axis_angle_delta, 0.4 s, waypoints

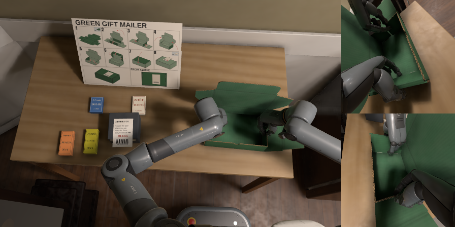R 478 -143 56, -33 -10 -94, 68 67 -31, 0, tips 14 41 123, 24 51 123, 6 45 64, -13 41 53. L 510 75 38, 4 34 -94, -25 91 32, 25, tips 16 -16 123, 26 -72 125, 6 -44 75, -13 -40 65. Base. Camera 124 204 1213, 35 2 -94, 3 -100 -2

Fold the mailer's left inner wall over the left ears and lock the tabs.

right position: 0.1 -0.2 -0.9; rotation: 0.04 1.00 -0.08 2.1; thumb: 0.5 1.5 -0.6; index: -0.1 -1.0 -0.5; middle: 0.0 0.0 0.0; ring: 0.0 0.1 0.3
left position: 0.1 0.1 -0.6; rotation: -0.27 0.88 0.39 0.9; gripper: 2.1; thumb: 0.1 0.0 0.0; index: -0.1 0.9 0.0; middle: 0.0 -0.1 0.0; ring: 0.0 0.0 0.2
base: 0.0 0.0 0.0
